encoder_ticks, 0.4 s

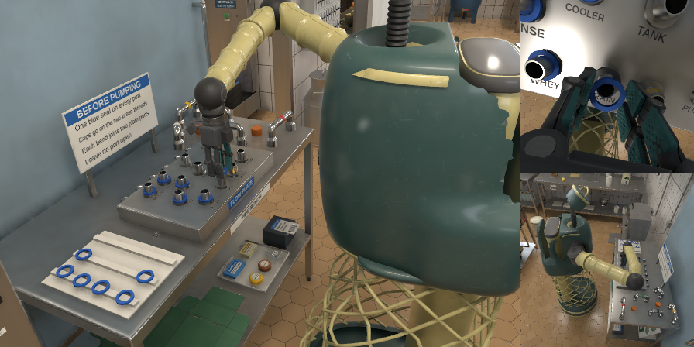R joints 107 45 69 134 94 75 -83, 515 -106 105, -1 0 -100, -19 -98 0, 38. Torso joints 629. Base. Camera 51 925 750, 27 -81 -51, -96 -28 -6
3270,2562,2833,3570,3112,2906,1101,38,629,0,0,2048

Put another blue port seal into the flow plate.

3267,2560,2829,3570,3107,2905,1103,35,629,0,0,2048
